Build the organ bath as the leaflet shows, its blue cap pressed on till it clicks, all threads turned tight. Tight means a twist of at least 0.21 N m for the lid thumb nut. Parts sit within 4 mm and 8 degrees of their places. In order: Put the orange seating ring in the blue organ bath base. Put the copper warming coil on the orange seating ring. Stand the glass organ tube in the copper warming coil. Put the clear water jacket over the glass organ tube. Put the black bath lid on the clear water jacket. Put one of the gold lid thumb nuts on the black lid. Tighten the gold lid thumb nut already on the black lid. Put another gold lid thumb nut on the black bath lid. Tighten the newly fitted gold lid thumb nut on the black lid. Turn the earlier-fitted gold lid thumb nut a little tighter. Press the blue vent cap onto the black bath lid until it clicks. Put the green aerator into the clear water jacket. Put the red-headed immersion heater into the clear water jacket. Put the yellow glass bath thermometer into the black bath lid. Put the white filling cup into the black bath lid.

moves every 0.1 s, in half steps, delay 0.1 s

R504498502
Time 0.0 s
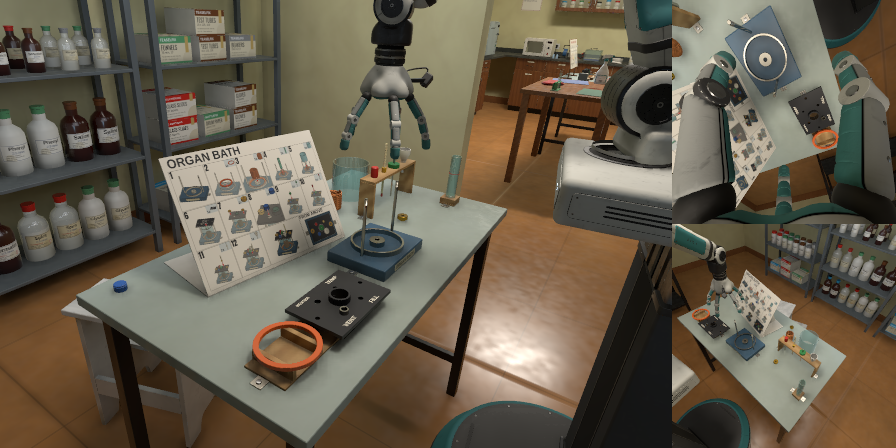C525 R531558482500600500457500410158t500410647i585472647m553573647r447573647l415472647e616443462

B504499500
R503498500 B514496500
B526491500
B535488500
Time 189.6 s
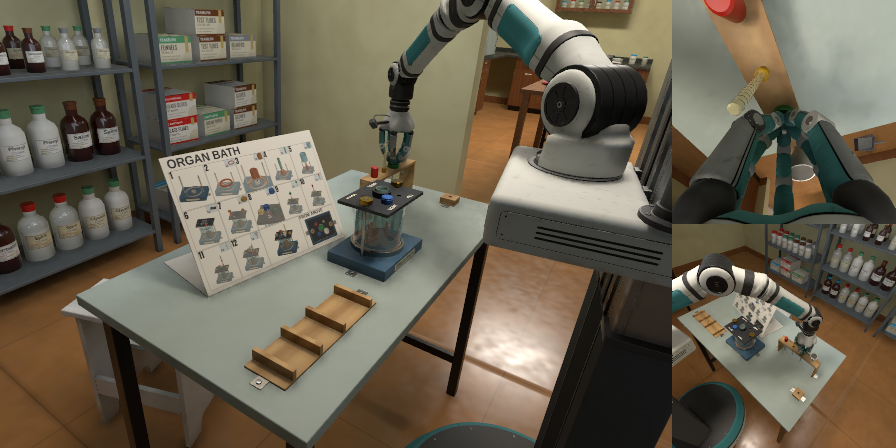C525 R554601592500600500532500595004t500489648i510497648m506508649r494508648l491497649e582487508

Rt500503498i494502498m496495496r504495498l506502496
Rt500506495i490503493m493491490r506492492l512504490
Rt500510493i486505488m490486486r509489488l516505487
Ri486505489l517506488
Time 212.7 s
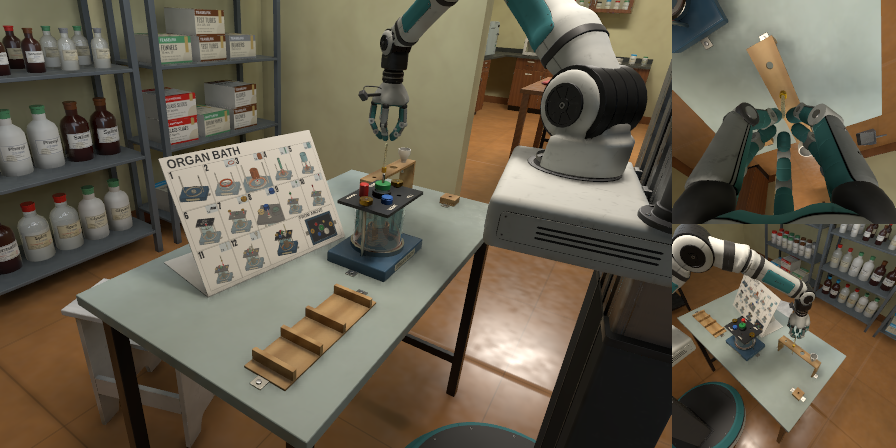C525 R545579579500600500537500593020t500482647i517494647m510514647r489514647l483495647e581470495

R499496496
hold
hold
R502498496
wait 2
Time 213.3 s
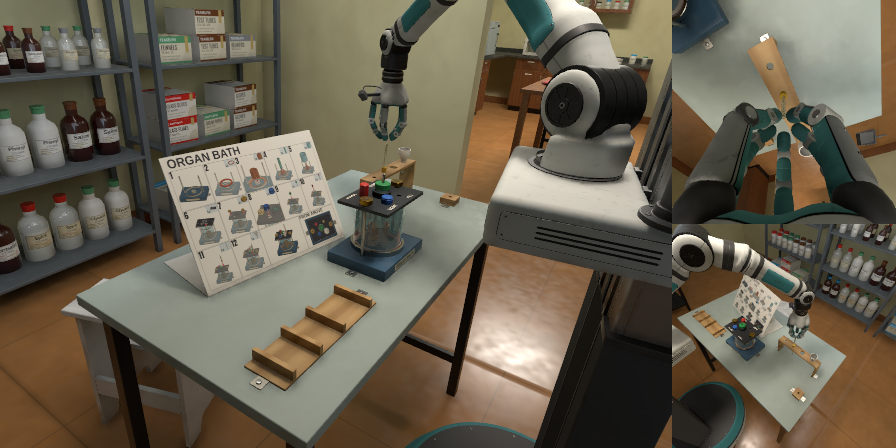C525 R545579578500600500537500593020t500482647i517494647m510514647r489514647l483495647e581469495

R500516497
R502534496
R502548496
R502550499
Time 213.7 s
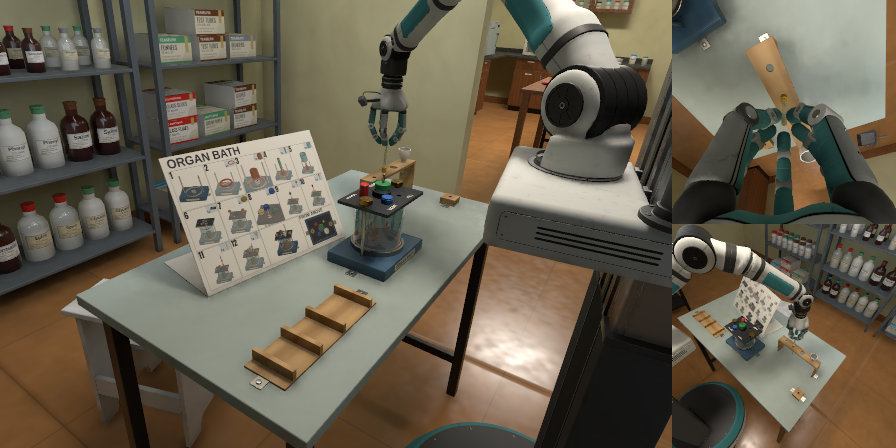C525 R545585578500600500537500593019t500482647i517494647m510514647r489514647l483495647e580472497

R502552499
R502548499t500502500i498501500m498498500r501499500l502500500
R502538496t500505500i495502500m496495500r503496500l505501500
R502526496t500505500
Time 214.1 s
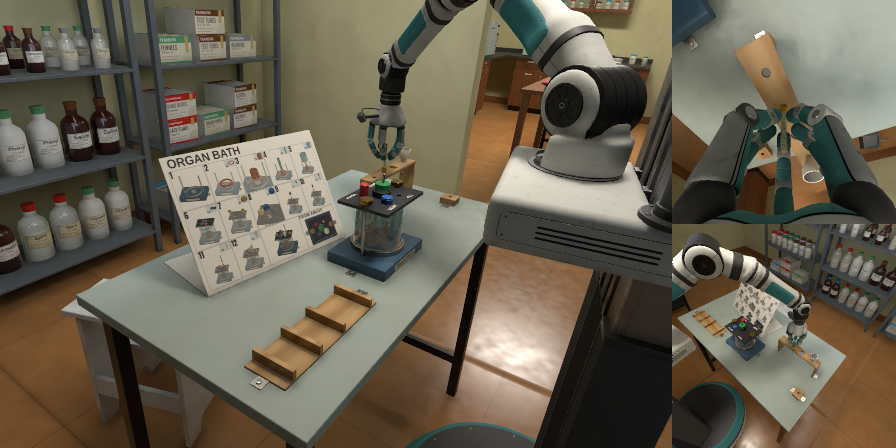C525 R545596578500600500537500593016t500484647i516495647m509513647r490513647l484495647e579476500

R500512497t500505500i495502500m496495499r503496500l505502500
Rt500505500i494502500m496494499r504495500l505502500
Rt500505500i494502500m496495500l505502500
Rt500506499i494502499m496494501r504495499l506502499
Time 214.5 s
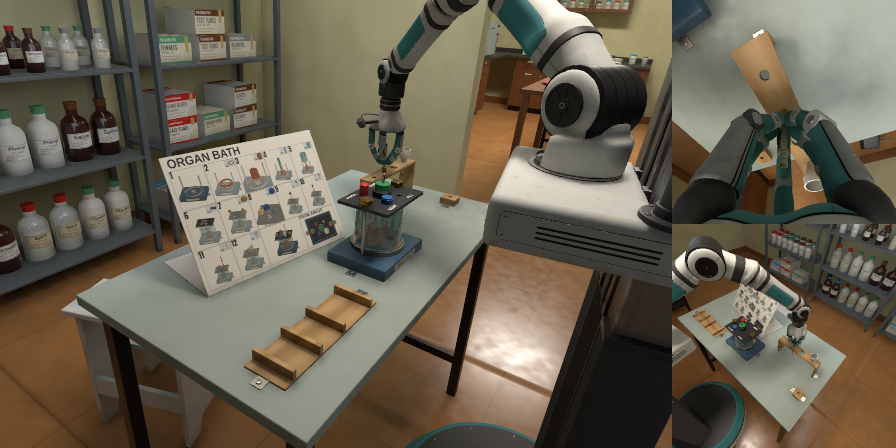C525 R545598578500600500537500593007t500489648i511496648m506509648r493510648l488496648e579477501

Rt500507499i491503501m496494501r505493501l508502501
Rt500503498i491503499m497494497r505494500l506502500
Rt500506496i491502494m493490492r505492493l508503494
Rt500509494i486504488m490486488r508488488l513505489
